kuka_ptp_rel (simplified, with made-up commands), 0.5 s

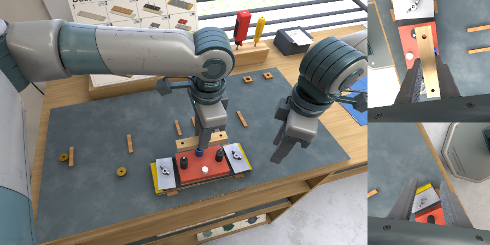R joints 86 44 -92 144 -96 90 -132, 373 -178 149, -1 0 -100, -80 60 0, 42. L joints 90 17 -96 119 87 -85 10, 455 -4 146, 0 0 -100, 100 -3 0, 25. Torso joints 765. Base. Camera 161 124 632, 59 -16 -79, -26 -96 0

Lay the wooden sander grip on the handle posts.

L: PTP_REL {A1 -0.58, A2 -0.08, A3 -0.42, A4 2.42, A5 -1.00, A6 0.09, A7 2.57}
L: GRIP(13.6)
